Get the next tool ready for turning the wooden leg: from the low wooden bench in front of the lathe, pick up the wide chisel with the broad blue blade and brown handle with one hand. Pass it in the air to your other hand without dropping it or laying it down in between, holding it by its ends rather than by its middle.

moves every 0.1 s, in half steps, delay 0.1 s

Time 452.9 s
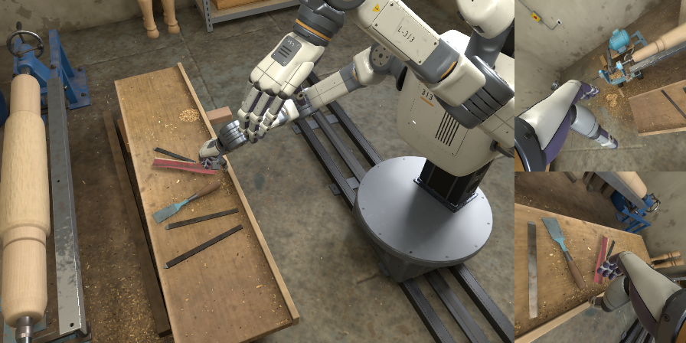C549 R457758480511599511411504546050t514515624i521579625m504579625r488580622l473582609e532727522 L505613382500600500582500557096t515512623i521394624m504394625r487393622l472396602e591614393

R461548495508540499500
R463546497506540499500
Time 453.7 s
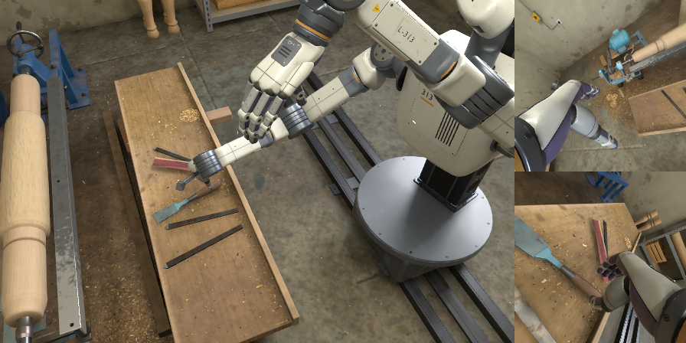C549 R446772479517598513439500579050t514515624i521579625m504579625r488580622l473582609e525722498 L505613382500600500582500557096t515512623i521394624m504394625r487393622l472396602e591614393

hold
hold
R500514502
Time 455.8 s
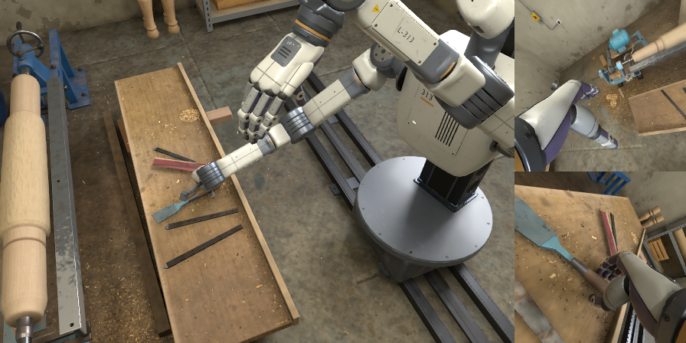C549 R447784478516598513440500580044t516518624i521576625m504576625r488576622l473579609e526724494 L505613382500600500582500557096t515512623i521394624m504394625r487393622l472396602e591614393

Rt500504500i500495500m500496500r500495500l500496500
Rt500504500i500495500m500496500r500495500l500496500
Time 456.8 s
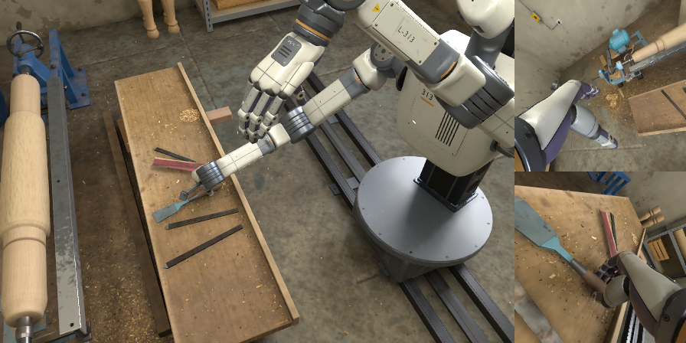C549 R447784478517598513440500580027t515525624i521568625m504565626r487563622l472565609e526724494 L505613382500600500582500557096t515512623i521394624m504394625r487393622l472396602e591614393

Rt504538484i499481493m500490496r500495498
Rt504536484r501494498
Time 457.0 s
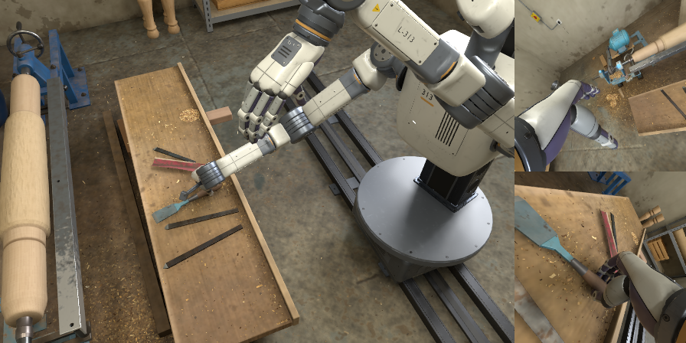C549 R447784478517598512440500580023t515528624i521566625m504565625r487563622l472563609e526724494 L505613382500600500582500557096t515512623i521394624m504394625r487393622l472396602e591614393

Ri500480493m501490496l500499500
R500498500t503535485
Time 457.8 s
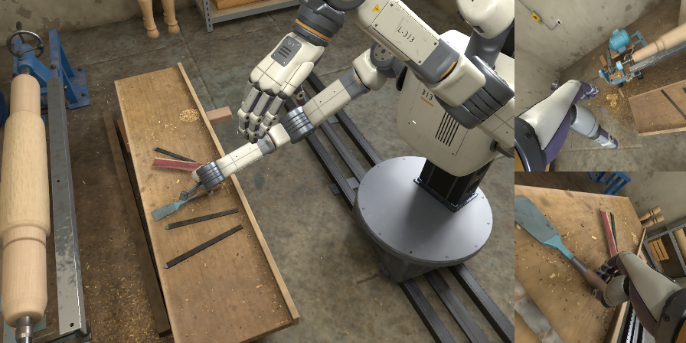C549 R447784478517598513440500580022t517529624i522566625m504565625r488562622l472562609e526724494 L505613382500600500582500557096t515512623i521394624m504394625r487393622l472396602e591614393

R500480502497500504500t501535484
R502472502495500509500
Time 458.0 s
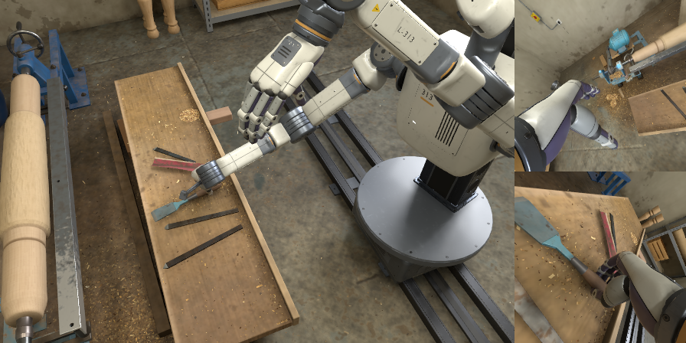C549 R447782478516598512440500580022t517529624i522566626m504565625r488562622l472562609e526724496 L505613382500600500582500557096t515512623i521394624m504394625r487393622l472396602e591614393

R504462503490500515500
R509454505486500520500e519522556
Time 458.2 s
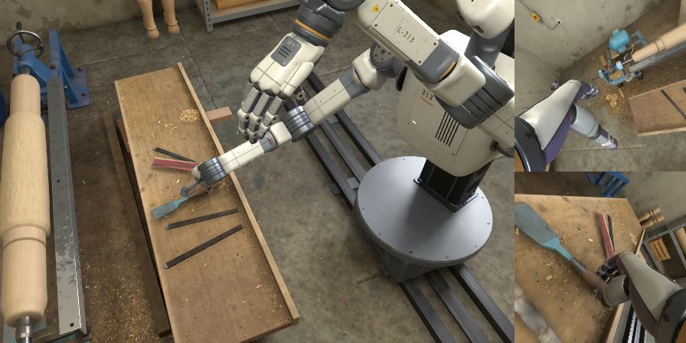C549 R448780479513599510440500580022t517529624i522566626m504565625r488562622l472562609e527725497 L504613382500600500582500557096t515512623i521394624m504394625r487393622l472396602e591614393

R511452509485500522500e522522562
R513452508485500522500e524520557
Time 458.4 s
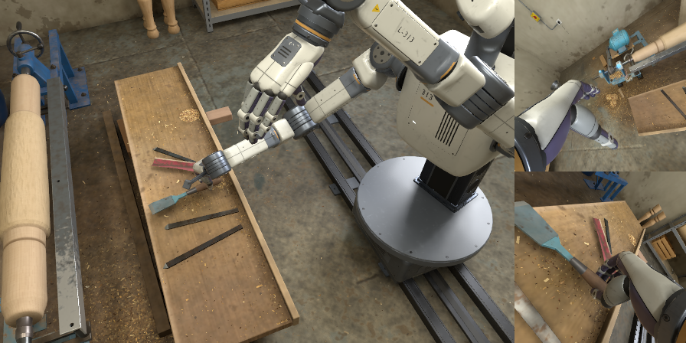C549 R448775479505600505440499580022t517529624i522566626m504565625r488562622l472562609e529728503 L505613382500600500582500557096t515512623i521394624m504394625r487393622l472396602e591614393

R513458508486500520500e525518549
R511466507488500518500t500535485e521514540
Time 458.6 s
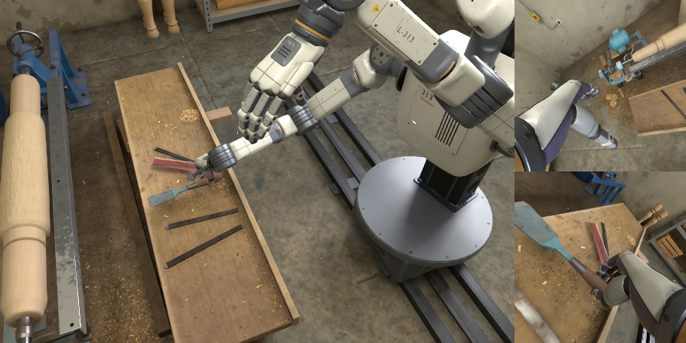C549 R449771480498600500440498580022t517529624i522566626m504565625r488562622l472562609e532730508 L504613382500600500582500557096t515512623i521394624m504394625r487393622l472396602e591614393

R507480505
R502490502497500504500
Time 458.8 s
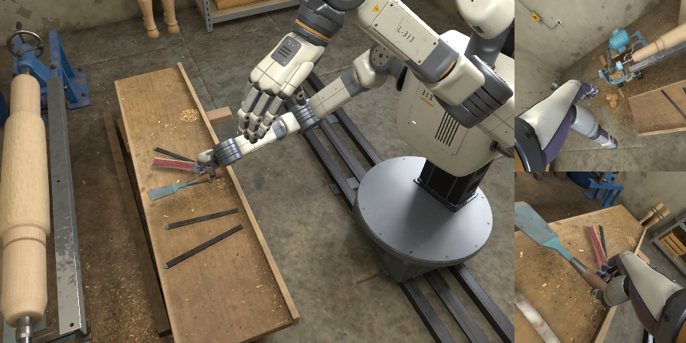C549 R450768480492600497440498580022t516529624i522566626m504565625r488563622l472562609e534732514 L505613382500600500582500557096t515512623i521394624m504394625r487393622l472396602e591614394

hold
hold
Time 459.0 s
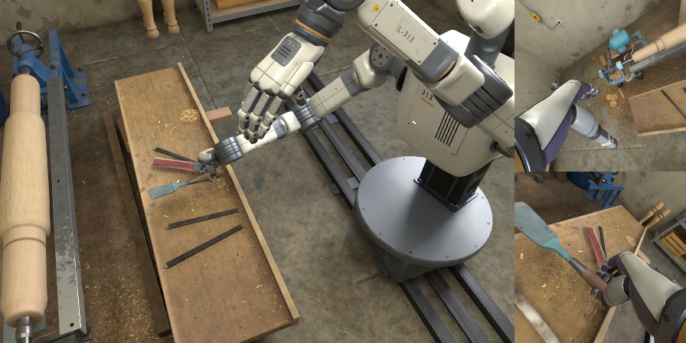C549 R450767480492600496440498580022t516529624i522566626m504565625r488563622l472562609e534732514 L504613382500600500582500557096t515512623i521394624m504394625r487393622l472396602e591614394

hold
R501496496498496502500 L500514502498500502500t500489501i500511501m500512500r500512500l500509504
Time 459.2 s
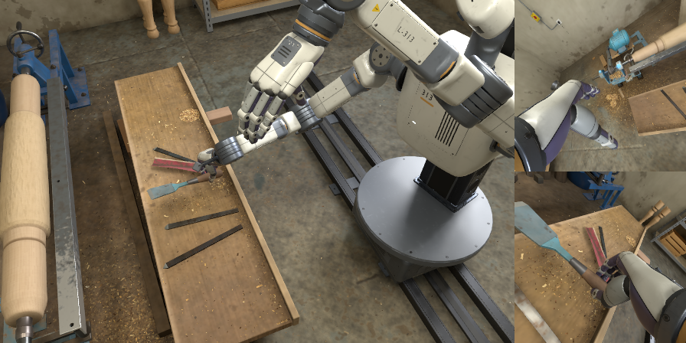C549 R450767480492600496440498580022t516529624i522566626m504565625r488563622l472562609e534732514 L505613382500600500582500557096t515512623i521394624m504394625r487393622l472396602e591614394

R503496492496490503500 L503532504495502505500
R504494487496486503500 L506546501493504505500t500486500i500513500m500512500r500511500l500506503e525516400
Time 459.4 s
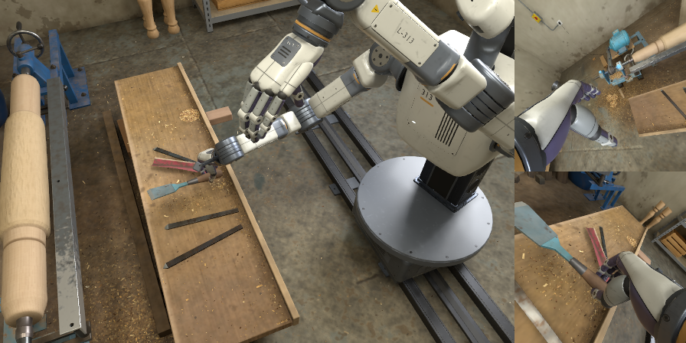C549 R450767480491600495438498579022t516529624i522566626m504565625r488563622l472562609e534732514 L504614382499600499582501557089t515505624i521402626m504401625r488401622l472401605e591615391

R506492483496482503500 L507562505491504507500t500488500i500511500m500512500r500512500l501508503e526522406
R507488477492478503500 L508580511489504509500t500487500i500512500m500512500r500512500l501519503e525530410
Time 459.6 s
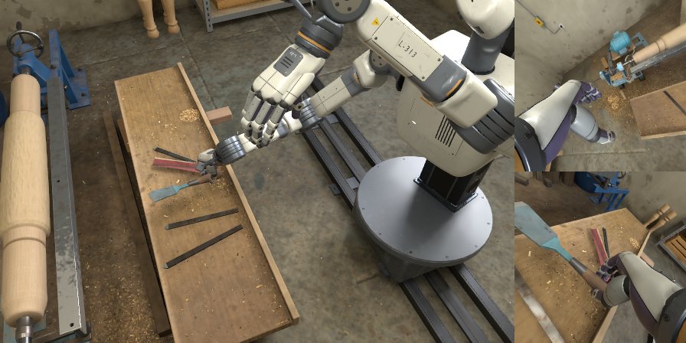C549 R451767478491599494434499576022t516529624i522566626m504565625r488563622l472562609e535732515 L505619382497600496583505556074t515497624i521409625m504408625r488407622l472404606e593617380

R509488473492472503500 L510598513485506512500t500486500i500512500m500512500r500512500l500518502
R510488466491468505500 L510608513483508512500t500488500i500512500m500512500r500512500l500513500
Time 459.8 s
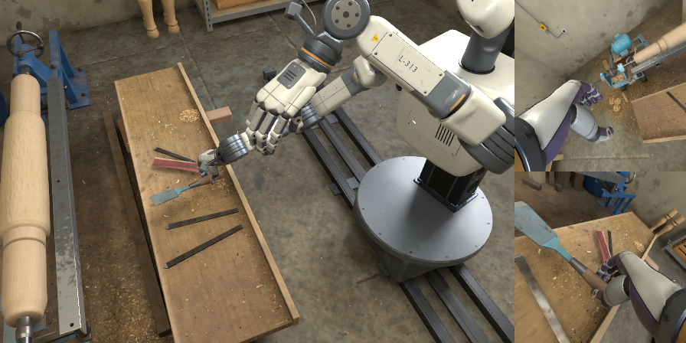C549 R452766476491599490429500570022t516529624i522566626m504565625r488563622l472562609e536732517 L505628383493599492583510555057t515489624i521417625m504416625r488416622l473418609e596619371

R511486464491466505500t499535485i498478492m500490497 L510614517482508514500t500495500i500506500m500507500r500507500l500501500
R513486460490466503500 L510616515480508515500t500493499i500504499m500502499r500506500l500502500e515544446
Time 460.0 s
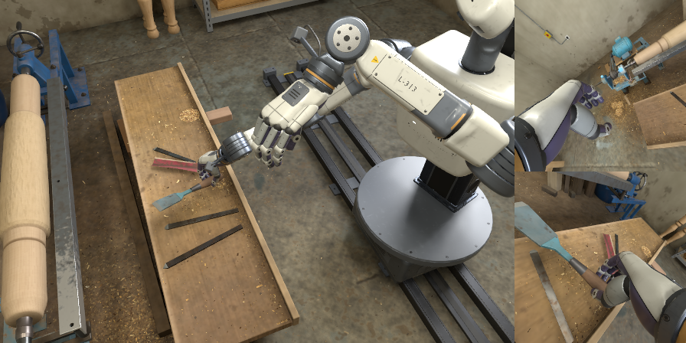C549 R453765472491599487421501561022t516529624i522566626m504565625r488563622l472562609e537733519 L506639384488598485584518552042t515482624i521425626m504424625r488423622l472425609e598624363

R513488460490466503500 L510616515480508515500t500499500i500503500m500504500e512540456
R513488458489466506500 L510616515480508515500i500501500m500501500r500503500e507540465
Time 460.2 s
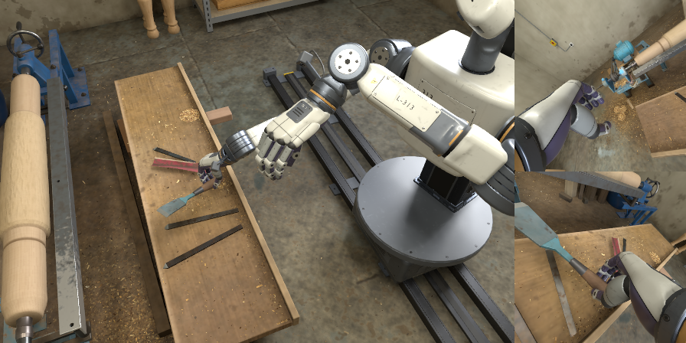C549 R454763467492598482413502549022t515529624i520566625m504565625r488563622l472562609e538733521 L507653385481595477584528547037t515479624i521427625m504426625r488427622l472425609e600630355

R513488458489466506500 L508618513478510517500t501487498i500507499m500504499e500544472
R512488456490466503500 L508618513476510519500t500498500i500501500m500502500e495546478
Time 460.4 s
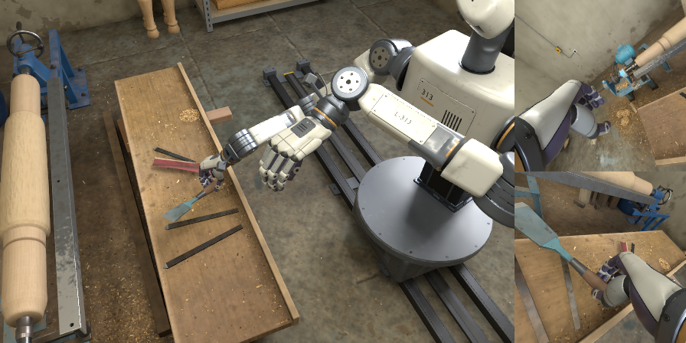C549 R455762462493597477408502538022t515529624i520566625m504565625r488563622l472562609e539733523 L508665387474592471583536542033t515477624i521429625m504427625r488428622l472426609e601635352

R512488454490466503500 L508618511474510519500t500491499i500505500m500503500e488550485
R514488452490466503500 L508618511474510519500t499505501i500498501m500500501e481552492
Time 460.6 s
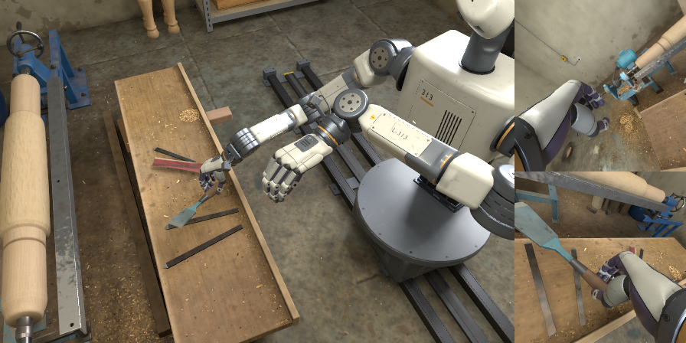C549 R456762459494597475405502530022t515529624i520566625m504565625r488563622l472562609e539733524 L508674387469588466582544537029t516473624i521430625m504429625r488428622l472426609e600637351

R514488450489466506500 L506620511472510520500e476554499
R514490450489468506500 L506616511473510522500e471560506
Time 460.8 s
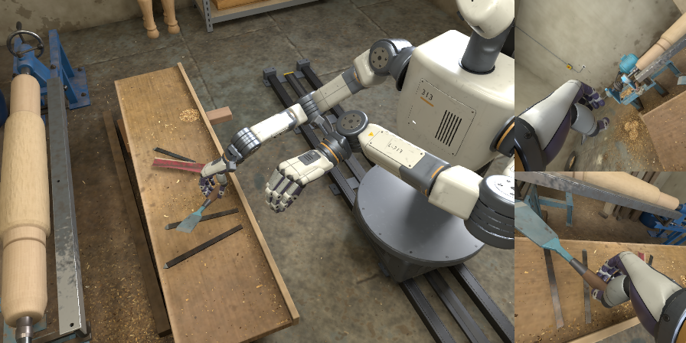C549 R458760454496596471402502518022t515529624i520566625m504565625r488563622l472562609e539732524 L508685388462583459580552530029t515474624i521431625m504429625r488428622l472426609e599642350

R515490448490468503500 L503612510471512524500e467566512
R515490446490466503500 L501604508471512524500
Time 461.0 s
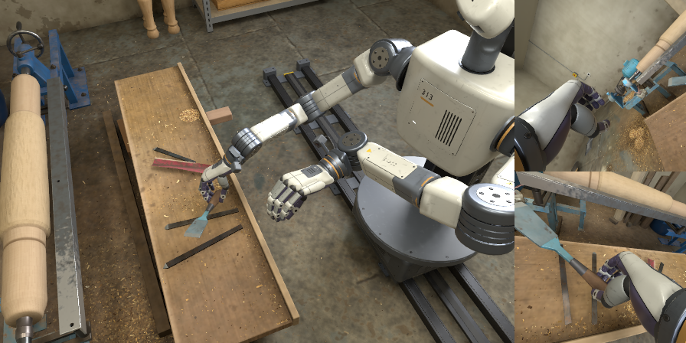C549 R460759447499594467400500504022t515529624i520566625m504565625r488563622l472562609e539732524 L508699389452573451575563519033t515477624i521429626m504429626r488428622l472426609e594651352

R515490444490466503500 L501598504469512524500e475586509
R515490442488466504500 L499592504469512524500e484606504
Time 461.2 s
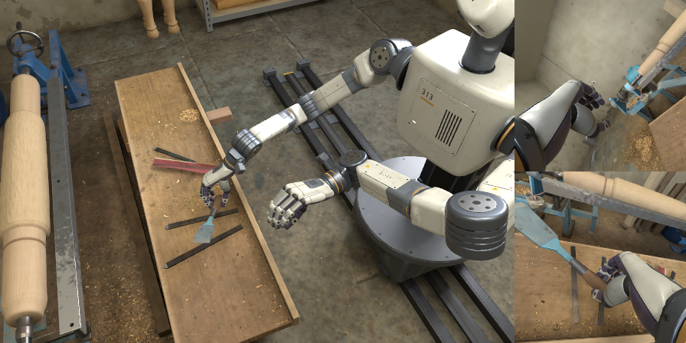C549 R461759441502593464400499492022t515529624i520566625m504565625r488563622l472562609e538731523 L508709390444563446571570509033t515477624i521429626m504429626r488428622l472426609e591659353

R516490439488466504500e493500493 L498582502469510524500e496614501
R516492439490466503500e486496486 L496574501469510524500e504612501
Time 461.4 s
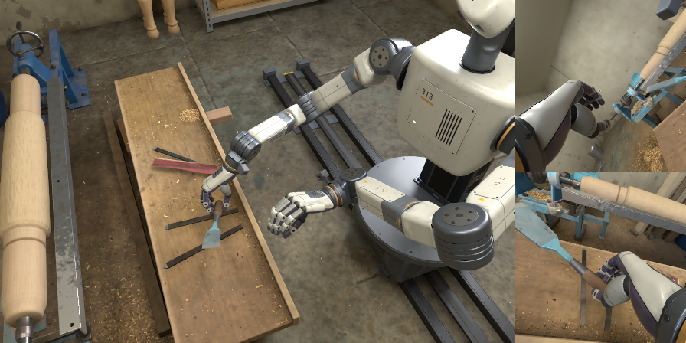C549 R463758435505592461402497480022t515529624i520566625m504565625r488563622l472562609e537731522 L508717390437552442565576499033t515477624i521429626m504429626r488428622l472426609e590671353

R516490437490466503500 L496562499469512524500e512600502
R518490435490466503500 L494558497469512524500e518590502
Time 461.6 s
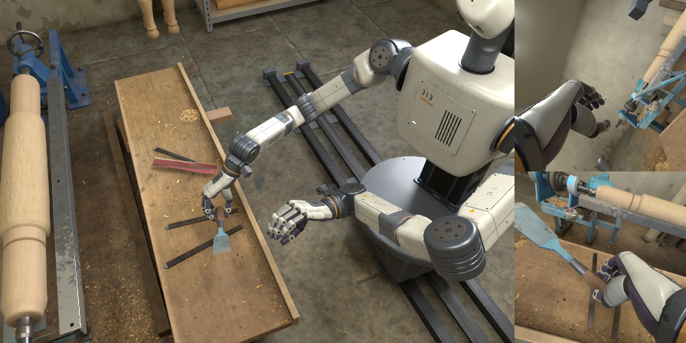C549 R464757430508591460404496472022t515529624i520566625m504565625r488563622l472562609e536731521 L507722390433543440560580491033t515477624i521429626m504429626r488428622l472426609e591676353

R517492433488466504500 L491548495469512524500e523584503
R517492431488466504500 L491540493469512524500e525578505
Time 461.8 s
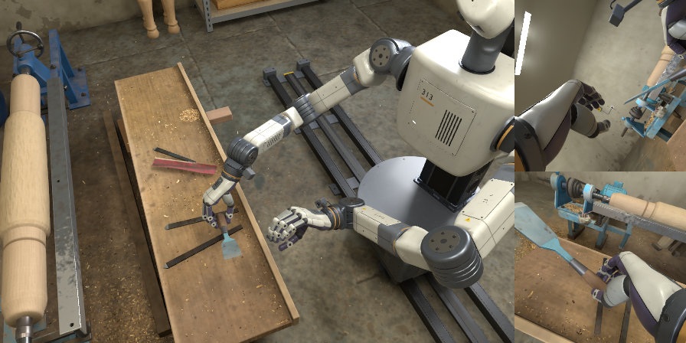C549 R467756422513590458410493458022t515529624i520566625m504565625r488563622l472562609e533730517 L506728389426528439551583477033t515477624i521429626m504429626r488428622l472426609e593690354

R517492433490468503500 L491530491471512524500e525566505
R516492439490472503500 L491522491475512521500e519552506
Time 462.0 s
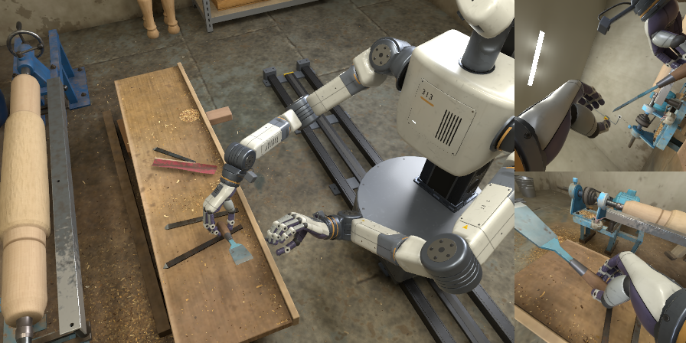C549 R468756417516589457414491450022t515529624i520566625m504565625r488563622l472562609e532729515 L505730389423519439545584469033t515477624i521429626m504429626r488428622l472426609e595694354

R514494450492476503500 L491514493478510517500e515538504
R509496462494482503500 L491508493483506512500e511526505
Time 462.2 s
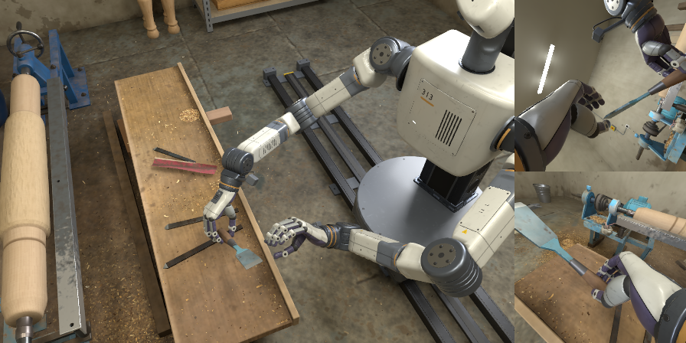C549 R470755410520588456420488441022t515529624i520566625m504565625r488563622l472562609e530728510 L504732388419506442536583458033t515477624i521429626m504429626r488428622l472426609e597701355

R507494475496490503500 L494502497489504508500e506516503
R504496487498496500500 L498500498
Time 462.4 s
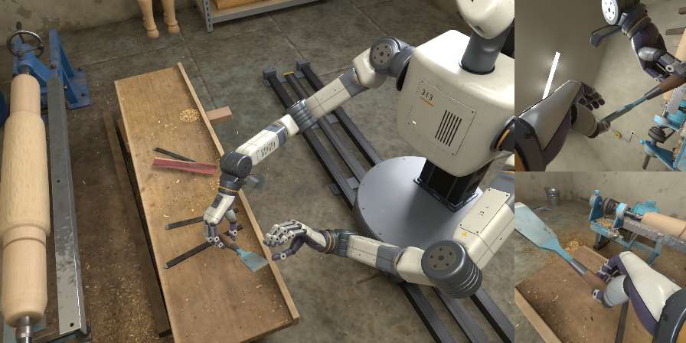C549 R471755407521587456423487438022t515529624i520566625m504565625r488563622l472562609e530728509 L503733387418502442534583455033t515477624i521429626m504429626r488428622l472426609e598702355

R502498498
hold
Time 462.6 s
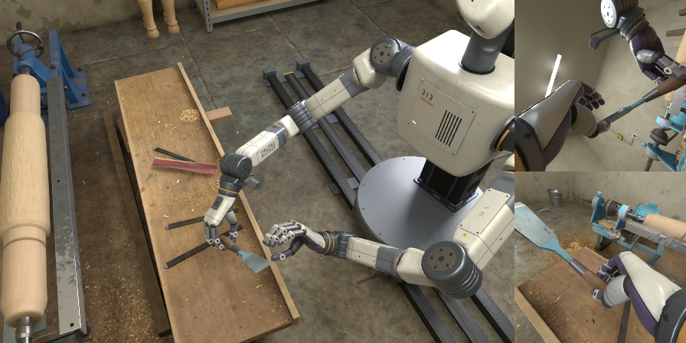C549 R471755406521587456423487437022t515529624i520566625m504565625r488563622l472562609e530728507 L503732387418500443533582453033t515477624i521429626m504429626r488428622l472426609e598703355

hold
L487500494501500504500e503512506
L474502485499500506500e504522512
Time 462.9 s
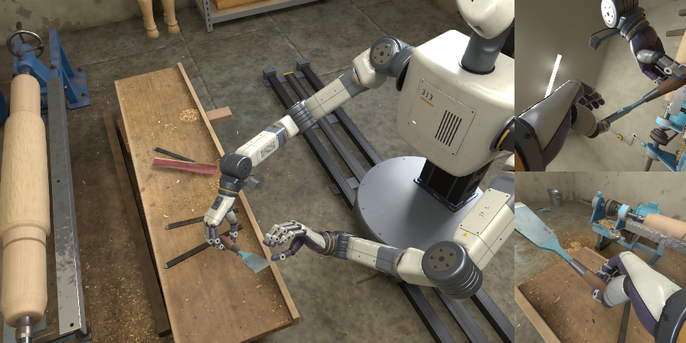C549 R471755406521587456423487437022t515529624i520566625m504565625r488563622l472562609e530728507 L503732387418500443533582454033t515477624i521429626m504429626r488428622l472426609e598703355

L463504479e498520516
L462502475e492508513
